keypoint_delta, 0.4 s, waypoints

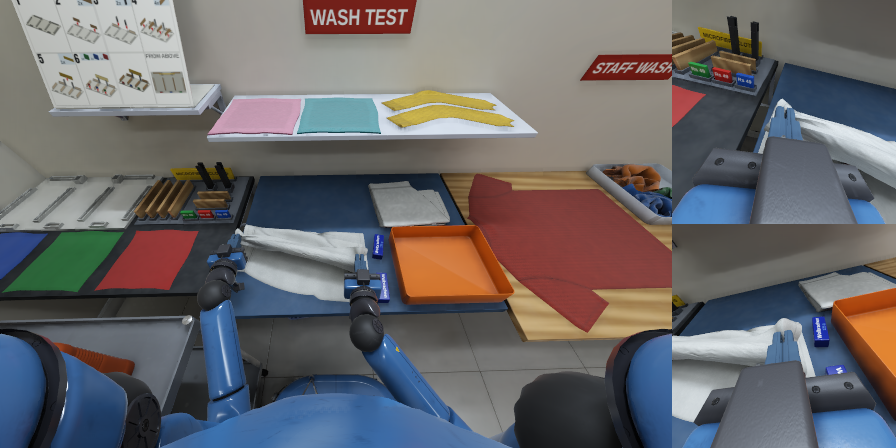R 71 586 352, 1 24 97, 100 1 -2, 4. L -332 602 441, -11 24 96, 99 0 12, 2. Base. Head 0 50. Camera 1499, 0 77 64, 100 0 0

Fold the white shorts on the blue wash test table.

R505515495495442505485442507 L506511497487442506497442506 B500500500 E503501
